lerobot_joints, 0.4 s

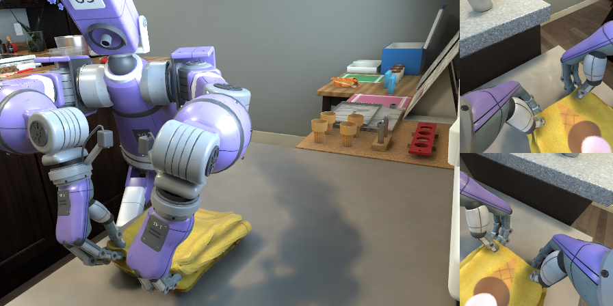R joints 133 8 -96 72 90 -72 92, 590 105 67, -35 43 -83, 83 -27 -48, 3, tips 15 40 124, 21 58 126, 4 58 126, -13 51 121. L joints 125 23 -77 35 97 -93 -16, 640 201 68, -55 3 -83, -69 54 48, 1, tips 20 -41 123, 22 -58 126, 4 -56 125, -13 -51 122. Torso joints 251. Base. Camera 1116 354 442, -93 -8 -36, -6 100 -5
{"right_j1.pos": 132.6, "right_j2.pos": 8.2, "right_j3.pos": -95.7, "right_j4.pos": 72.1, "right_j5.pos": 89.6, "right_j6.pos": -71.6, "right_j7.pos": 92.3, "right_grip.pos": 3, "right_thumb_x.pos": 15.0, "right_thumb_y.pos": 39.6, "right_thumb_z.pos": 123.9, "right_index_x.pos": 21.2, "right_index_y.pos": 57.7, "right_index_z.pos": 125.9, "right_middle_x.pos": 4.3, "right_middle_y.pos": 57.9, "right_middle_z.pos": 126.1, "right_ring_x.pos": -12.6, "right_ring_y.pos": 51.4, "right_ring_z.pos": 121.4, "left_j1.pos": 125.0, "left_j2.pos": 23.2, "left_j3.pos": -77.4, "left_j4.pos": 34.7, "left_j5.pos": 96.6, "left_j6.pos": -93.1, "left_j7.pos": -15.5, "left_grip.pos": 1, "left_thumb_x.pos": 20.4, "left_thumb_y.pos": -40.8, "left_thumb_z.pos": 123.4, "left_index_x.pos": 22.4, "left_index_y.pos": -58.1, "left_index_z.pos": 126.0, "left_middle_x.pos": 4.1, "left_middle_y.pos": -55.5, "left_middle_z.pos": 124.8, "left_ring_x.pos": -12.9, "left_ring_y.pos": -51.0, "left_ring_z.pos": 121.9, "t1.pos": 251.0, "forward.pos": 0.0, "left.pos": 0.0, "turn_left.pos": 0.0}

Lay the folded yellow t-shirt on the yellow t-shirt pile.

{"right_j1.pos": 132.6, "right_j2.pos": 8.2, "right_j3.pos": -95.7, "right_j4.pos": 72.1, "right_j5.pos": 89.6, "right_j6.pos": -71.6, "right_j7.pos": 92.3, "right_grip.pos": 3, "right_thumb_x.pos": 15.0, "right_thumb_y.pos": 35.5, "right_thumb_z.pos": 123.9, "right_index_x.pos": 21.1, "right_index_y.pos": 58.7, "right_index_z.pos": 124.8, "right_middle_x.pos": 4.4, "right_middle_y.pos": 58.8, "right_middle_z.pos": 125.1, "right_ring_x.pos": -12.7, "right_ring_y.pos": 59.2, "right_ring_z.pos": 121.8, "left_j1.pos": 125.1, "left_j2.pos": 23.2, "left_j3.pos": -77.4, "left_j4.pos": 34.7, "left_j5.pos": 96.5, "left_j6.pos": -93.2, "left_j7.pos": -15.6, "left_grip.pos": 0, "left_thumb_x.pos": 15.3, "left_thumb_y.pos": -37.8, "left_thumb_z.pos": 123.4, "left_index_x.pos": 21.3, "left_index_y.pos": -57.2, "left_index_z.pos": 125.0, "left_middle_x.pos": 4.0, "left_middle_y.pos": -58.5, "left_middle_z.pos": 124.8, "left_ring_x.pos": -12.9, "left_ring_y.pos": -59.1, "left_ring_z.pos": 121.9, "t1.pos": 251.0, "forward.pos": 0.0, "left.pos": 0.0, "turn_left.pos": 0.0}
